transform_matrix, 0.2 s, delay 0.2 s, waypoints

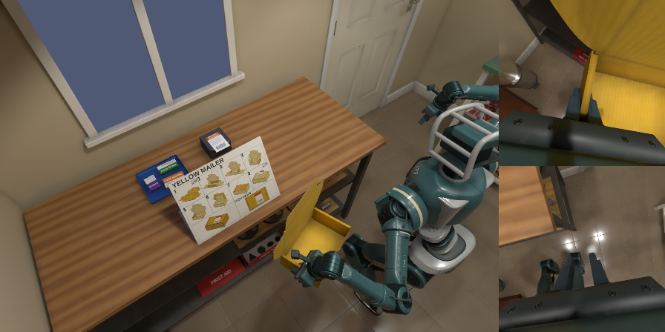R 315 -258 1014, 22 0 -98, 0 -100 0, 28. L 90 662 1004, 45 20 -87, 37 -93 -2, 9. Base. Camera -181 966 2095, 54 -30 -79, -54 -84 -5
right matrix: 0.976 -0.001 0.218 0.315 -0.001 -1.000 0.001 -0.258 0.218 -0.002 -0.976 1.014; gripper: 0.028
left matrix: 0.811 0.374 0.451 0.090 0.315 -0.927 0.201 0.662 0.493 -0.021 -0.870 1.004; gripper: 0.009
base: 0.000 0.000 0.000

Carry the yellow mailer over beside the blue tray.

right matrix: 0.975 -0.001 0.222 0.315 -0.002 -1.000 0.004 -0.258 0.222 -0.005 -0.975 1.013
left matrix: 0.810 0.374 0.452 0.090 0.317 -0.927 0.199 0.662 0.494 -0.018 -0.870 1.005; gripper: 0.000
base: -0.003 0.033 -0.021
